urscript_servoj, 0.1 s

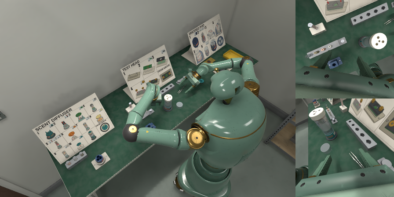R joints 85 60 -91 112 -82 41 -49, 485 -126 920, 18 76 -63, 96 -26 -4, 85. L joints 123 53 -104 121 -110 90 4, 466 196 1022, 21 -13 -97, -59 -81 -1, 80. Torso joints 277. Base. Camera -150 655 2090, 50 -34 -79, -62 -78 -6
servoj([1.4760, 1.0398, -1.5820, 1.9630, -1.4264, 0.7169, -0.8540]) # right
rq_move(58) # right
servoj([2.1492, 0.9295, -1.8137, 2.1114, -1.9242, 1.5637, 0.0748]) # left
rq_move(70) # left
set_torso([0.277])
set_base([0.000, 0.000, 0.0000])

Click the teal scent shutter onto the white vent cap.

servoj([1.5863, 1.1053, -1.6948, 2.0372, -1.5985, 0.6901, -0.5703]) # right
servoj([2.1688, 1.0055, -1.8241, 2.1459, -1.9701, 1.5671, 0.1875]) # left
